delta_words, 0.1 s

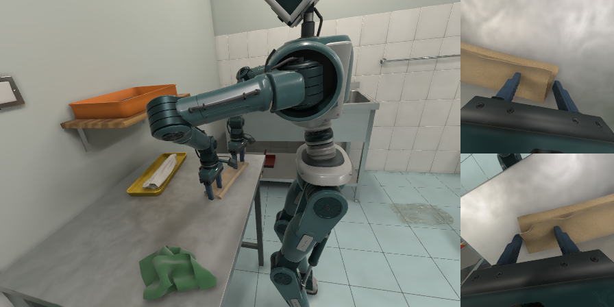R -8 495 936, -3 100 -5, -46 -6 -88, 66. L -111 495 719, 2 100 5, -40 5 -91, 66. Base. Camera 1330, -4 42 91, 99 10 0

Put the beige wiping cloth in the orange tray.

R down 3 tipaway 0 L down 3 tipaway 0
